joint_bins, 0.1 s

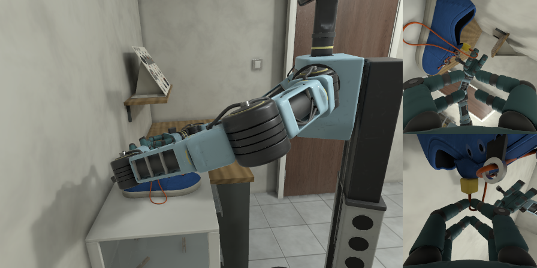R joints 47 1 -60 55 -30 23 -20, 595 191 173, 39 92 4, -92 39 1, 0, tips 19 -7 130, 19 7 131, -19 5 131, -19 -5 131. L joints 80 74 -102 82 -6 57 -79, 530 284 186, 35 -89 -29, 52 -7 85, 15, tips 19 15 109, 19 -15 109, -19 -15 109, -19 16 109. Torso joints 783. Base. Camera 112 880 500, 36 -88 -33, -93 -36 -5

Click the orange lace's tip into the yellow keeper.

128 128 128 128 128 128 128 18 128 118 131 128 143 134 128 143 133 128 113 133 128 128 128 128 128 128 128 33 128 128 128 128 128 128 128 128 128 128 128 128 128 128 128 128
